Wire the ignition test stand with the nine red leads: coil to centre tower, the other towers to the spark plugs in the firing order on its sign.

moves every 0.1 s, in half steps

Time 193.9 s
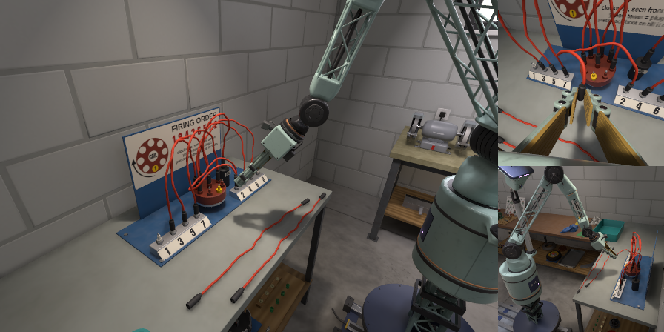C527 R498616454435575511535517592015e595442441

R508494594533492533500
R486514578531492530500
R462532560528492529500
R445540537519494523500
R443536522512498519500
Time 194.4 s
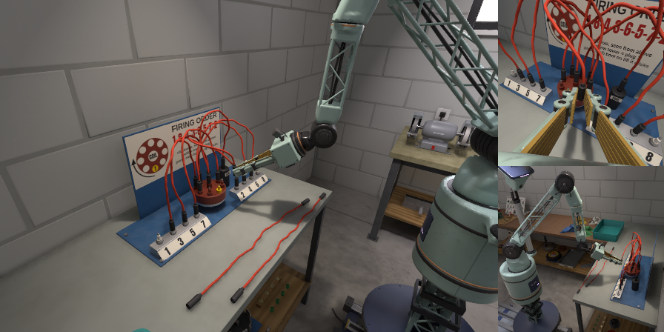C527 R492619472417552519523501597015e579458453

R446526513506500510500
R453518508503500505500
R464508506
R474506504
hold
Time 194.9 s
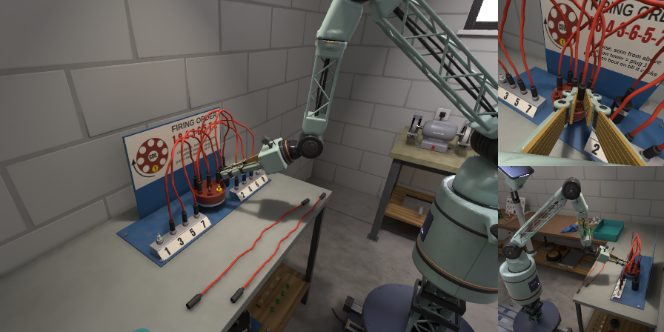C527 R481623475414547521523499597015e572467454

hold
R500500500
hold
hold
hold
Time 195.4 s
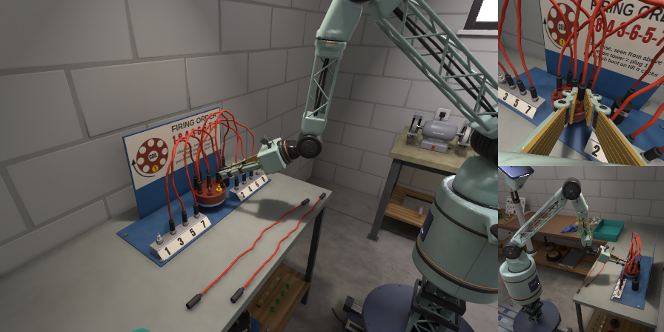C527 R481623475414547521523499597015e572467454

R500508500501500502500
R500514500502500503500
R500518500
R500518500
R500518500
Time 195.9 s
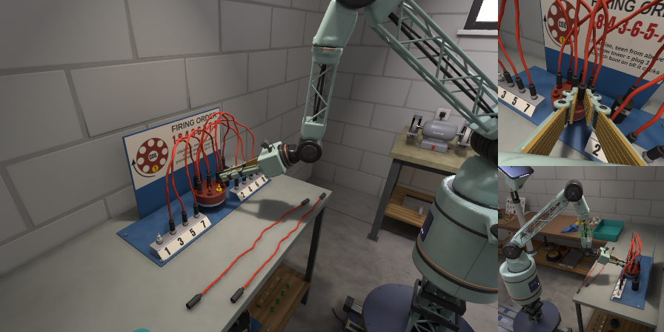C527 R481626475414546521523499597015e569471455

R500516500
R500510500
hold
R500500500
hold
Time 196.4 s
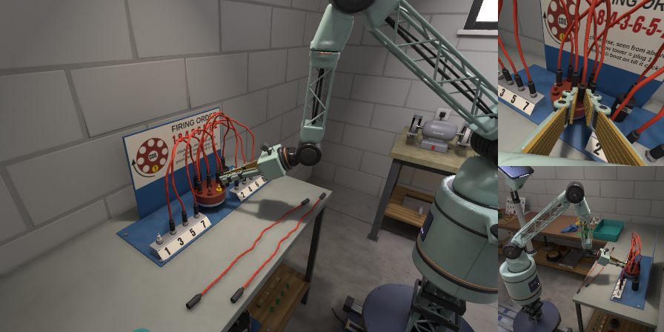C527 R481629475414546521523499597015e567473455

R500502500
R500512500
R500524500
R500530500
R500530500
